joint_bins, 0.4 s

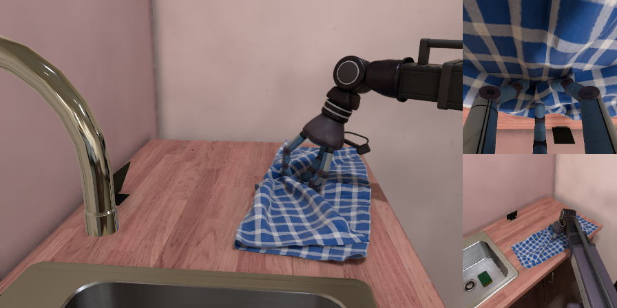R joints 84 56 56 14 -71 -98, 171 -624 23, 27 -30 -91, 95 22 20, 41, tips 0 -28 147, 25 15 146, -25 15 146. Torso joints 678. Camera 896 -37 369, -63 -71 -30, -75 66 -1

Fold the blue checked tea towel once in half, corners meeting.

128 128 128 128 128 128 49 128 134 128 124 125 128 132 125 128 128
